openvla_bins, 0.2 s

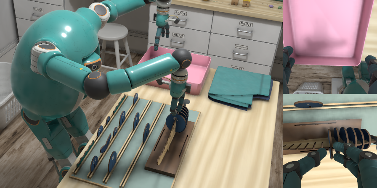R 129 61 1513, -3 77 63, 33 -59 74, 11, tips 0 -14 145, 12 14 147, -12 14 146. L 94 -255 1921, -3 82 57, -34 52 -78, 126, tips 0 75 145, 12 -74 147, -12 -74 147. Base. Camera 1062, 4 -82 -57

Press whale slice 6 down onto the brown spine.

123 134 127 128 128 128 24 128 128 128 128 128 128 128 128 128 128 128 128 128 128 128 255 128 128 128 128 128 128 128 128 128 128 128 128
